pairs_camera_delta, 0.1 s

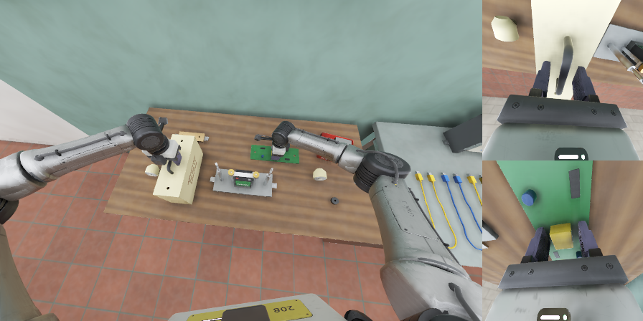R 171 -40 806, 0 41 91, 10 -91 41, 50. L -254 -5 588, 0 41 91, 99 10 -4, 40. Base. Head -7 66. Camera 738, 0 -41 -91

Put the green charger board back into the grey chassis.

R: position x=+1 y=+0 z=+0 grip=-40 | L: position x=+1 y=+0 z=+0 grip=-40 | base forward=+0 left=+0 turn_left=+0.0
